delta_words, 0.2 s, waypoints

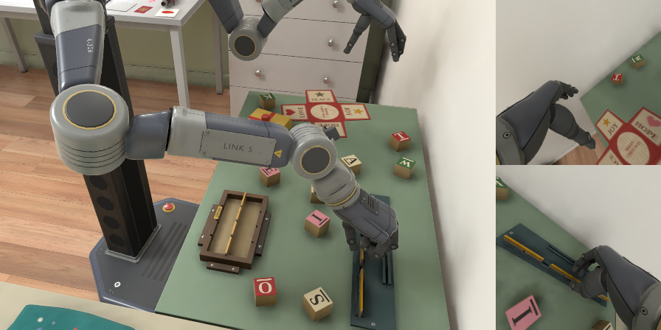R 201 587 471, 0 100 0, 98 0 -22, 16, tips 15 31 125, 24 63 125, 7 62 125, -10 40 66, -21 39 60. L 301 454 962, 0 100 0, -95 0 32, 96, tips 15 12 123, 21 -106 124, 4 -106 125, -13 -107 122, -28 -104 102. Base. Camera 626, 0 65 76, 100 1 0

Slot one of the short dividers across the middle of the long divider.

R down 9 away 1 tipaway 0 open 1t500500500i500500500m500500500r500500499l499500499 L right 0 tipaway 0 B500500500
